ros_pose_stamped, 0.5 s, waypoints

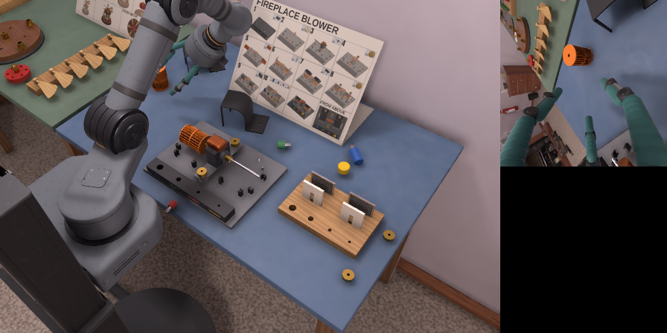R 524 265 112, -28 61 -74, 88 -15 -45, 89. Base. Camera -144 -595 940, 49 43 -76, 63 -78 -3
pose: {position: {x: 0.5235, y: 0.2650, z: 0.1124}, orientation: {x: -0.753, y: -0.551, z: -0.071, w: 0.352}}
gripper: {position: 0.0886}
base: {forward: 0.0000, left: 0.0000, turn_left: 0.000}

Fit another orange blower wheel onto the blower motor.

pose: {position: {x: 0.5705, y: 0.3454, z: 0.1044}, orientation: {x: -0.649, y: -0.497, z: -0.220, w: 0.532}}
base: {forward: 0.0000, left: -0.0001, turn_left: 0.000}
